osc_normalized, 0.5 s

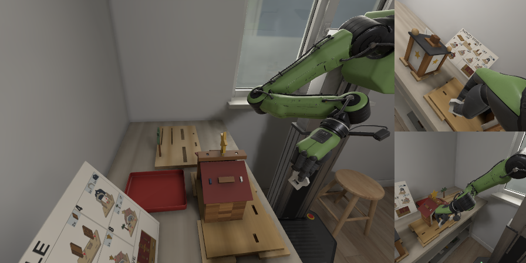R 329 -385 191, 5 -12 -99, 40 -91 13, 0, tips 15 38 124, 16 57 126, 7 44 67, -10 42 59. Base. Camera 680 -712 536, -87 6 -50, 5 100 4

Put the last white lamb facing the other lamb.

[-0.056, -0.048, -0.029, 0.061, -0.178, -0.309, 1.00, 0.000, 0.000, 0.000, 0.000, 0.000, 0.000, 0.000, 0.000, 0.000, 0.000, 0.000, 0.000, 0.000, 0.000, 0.000]
